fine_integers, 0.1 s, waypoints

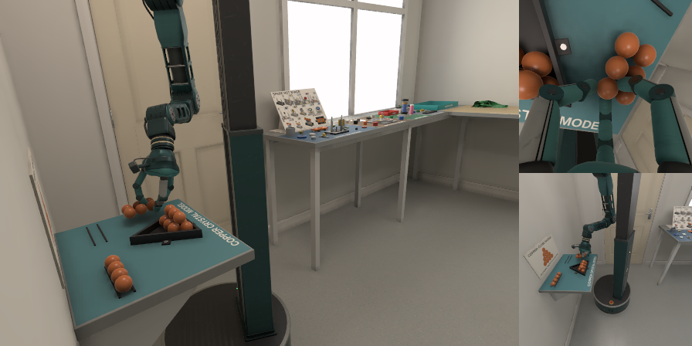R 170 216 40, 29 -5 -96, 31 -94 14, 24, tips 0 -20 152, 22 13 152, -12 7 151. Base. Camera 42 1058 356, -19 -94 -29, -97 22 -6
17017,21598,4029,29717,5012,4309,2360,0,-2048,15162,2224,1284,15208,-1224,707,15142,0,0,0

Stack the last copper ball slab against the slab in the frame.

15131,26180,7890,29197,4870,-575,872,0,-1248,14862,840,494,14632,-134,112,14556,2,0,2
